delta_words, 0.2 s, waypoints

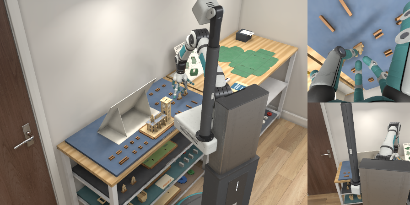R 174 1366 2068, 0 100 0, -76 0 65, 20, tips 0 -18 147, 113 -37 129, 11 14 147, -11 14 147, -112 -36 130. Base. Camera 1461, -1 58 81, 100 1 0

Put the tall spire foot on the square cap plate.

R down 40 away 2 tipnear 1 close 1t500500500i499500500m500500500r500500500l499500499 B500500500
